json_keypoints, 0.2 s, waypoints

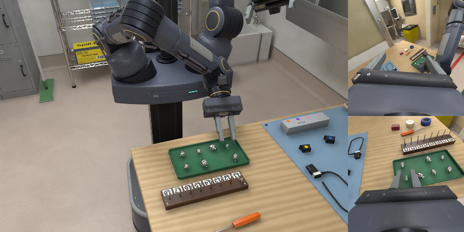R 470 91 41, 83 -7 -55, -8 -100 0, 24. L 299 250 332, 85 -48 -20, -52 -78 -34, 110. Camera 1107 -177 625, -79 14 -60, 19 98 -2
{"right": {"points": [370.1, 98.7, 107.3, 471.4, 112.9, 40.9, 467.8, 68.9, 40.7]}, "left": {"points": [196.7, 307.6, 356.1, 265.4, 199.1, 309.8, 333.0, 300.8, 354.4]}}

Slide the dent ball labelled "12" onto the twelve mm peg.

{"right": {"points": [370.7, 98.6, 98.6, 471.9, 113.6, 32.2, 468.8, 69.5, 32.0]}, "left": {"points": [196.7, 307.5, 356.1, 265.4, 199.1, 309.8, 332.9, 300.8, 354.5]}}
